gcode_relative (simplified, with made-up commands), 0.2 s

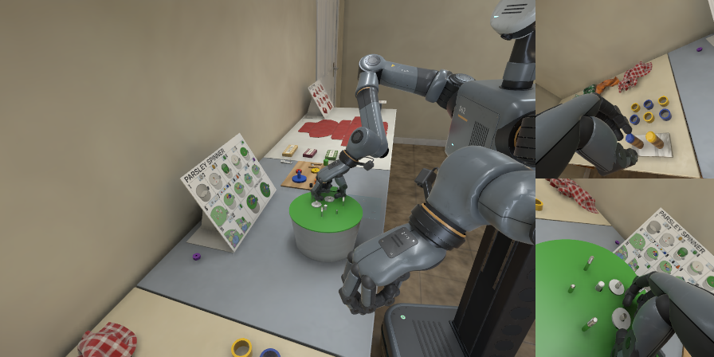R 510 -3 134, 1 1 -100, 100 8 1, 20, tips 17 21 108, 26 72 109, 6 44 75, -13 40 67. L 475 519 289, -1 -1 -100, -97 -25 1, 23, tips 16 -27 124, 25 -67 125, 6 -67 125, -13 -40 66. Base. Camera 565 835 662, 15 -87 -47, -99 -13 -7

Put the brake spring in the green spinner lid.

T1 G91 G1 X0.3 Y0.2 Z9.8 A0.0 B0.0 C0.0 S23.4
T1 M100 (thumb) -0.1 -2.9 0.0
T1 M100 (index) 0.5 3.3 0.1
